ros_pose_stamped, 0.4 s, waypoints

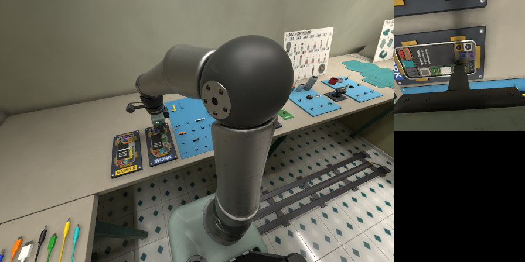R 432 144 28, 1 0 -100, 100 -1 1, 0. Camera 5 124 485, 61 -22 -76, -33 -94 0
pose: {position: {x: 0.4318, y: 0.1441, z: 0.0281}, orientation: {x: 0.710, y: 0.705, z: 0.003, w: 0.002}}
gripper: {position: 0.0000}

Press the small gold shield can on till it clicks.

pose: {position: {x: 0.4317, y: 0.1440, z: 0.0099}, orientation: {x: 0.710, y: 0.705, z: -0.001, w: 0.001}}
